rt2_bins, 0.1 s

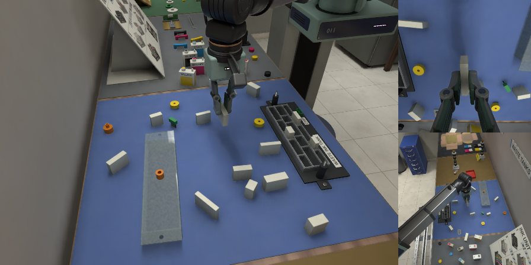R 597 -601 104, 0 0 -100, 7 -100 0, 11. Base. Camera 1093 -734 480, -74 11 -66, 17 98 -2

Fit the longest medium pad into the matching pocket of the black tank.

0 121 150 127 128 128 126 233 128 128 128
